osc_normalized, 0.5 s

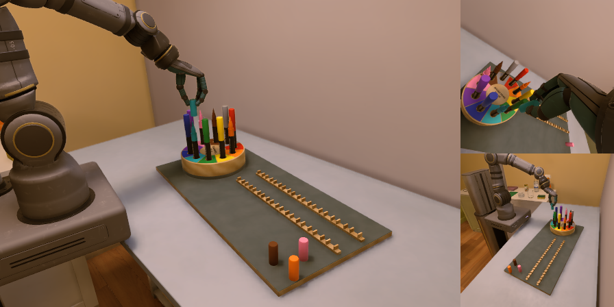R 430 92 231, 0 0 -100, 96 -27 0, 10, tips 13 26 105, 18 48 105, 3 48 106. Base. Camera 63 -745 474, 44 80 -40, 86 -51 -7

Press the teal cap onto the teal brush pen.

[0.003, 0.064, -0.047, 0.005, 0.007, 0.067, 1.00, -0.008, -0.020, 0.007, 0.000, 0.014, 0.003, 0.000, 0.000, 0.000, 0.000, 0.000, 0.000]
